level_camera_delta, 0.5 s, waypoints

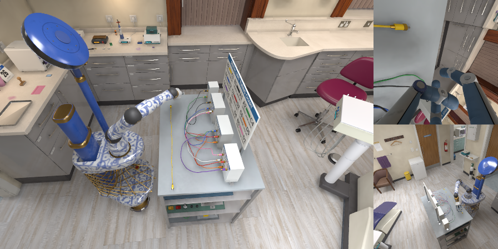R -53 940 1132, 13 67 73, 31 -73 61, 26, tips 0 29 102, 15 9 147, -15 9 146. Base. Camera 1968, 1 75 66, 100 -2 0

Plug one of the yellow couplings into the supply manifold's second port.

R437590483493457483499t500500500i500500500m499500500 B500500500
